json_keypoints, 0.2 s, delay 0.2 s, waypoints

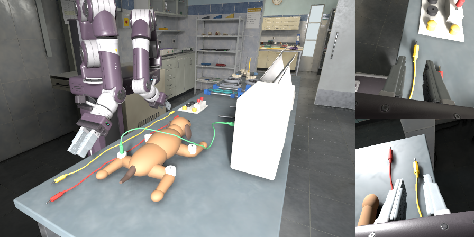R 234 -473 923, -1 -79 -61, -100 2 -2, 30. L 242 38 918, 3 79 -62, 100 -3 0, 30. Base. Camera 773 -854 1257, -43 83 -36, 89 46 0
{"right": {"points": [235.2, -377.9, 995.8, 258.9, -473.7, 923.2, 209.4, -472.5, 922.3]}, "left": {"points": [239.1, -56.3, 992.5, 267.0, 37.2, 918.3, 217.5, 38.8, 918.3]}, "base": [0.0, 0.0, 0.000]}

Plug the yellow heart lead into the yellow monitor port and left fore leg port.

{"right": {"points": [234.2, -392.3, 987.0, 255.1, -487.3, 913.3, 210.6, -485.9, 912.3]}, "left": {"points": [241.2, -45.9, 985.5, 266.6, 47.7, 911.3, 222.0, 49.1, 911.3]}, "base": [0.6, 0.8, 0.001]}
